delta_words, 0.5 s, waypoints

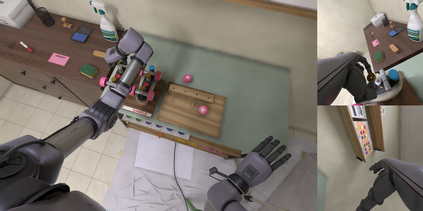R 368 570 44, 82 44 37, 18 -80 57, 96, tips 15 -12 123, 26 105 124, 5 106 125, -16 106 122, -40 102 103. L -208 670 490, -1 100 0, 99 1 -16, 11, tips 16 -27 108, 22 -62 110, 5 -44 66, -12 -41 59, -28 -39 54. Base. Head 33 69. Camera 869, 0 93 36, 100 0 0

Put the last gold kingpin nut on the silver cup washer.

R right 0t500500500i500500500m500500500r500500500 L left 3 down 17 tipaway 0 close 11t501496499i499504498m500500500r500500500l500500500 B500500500 E499500
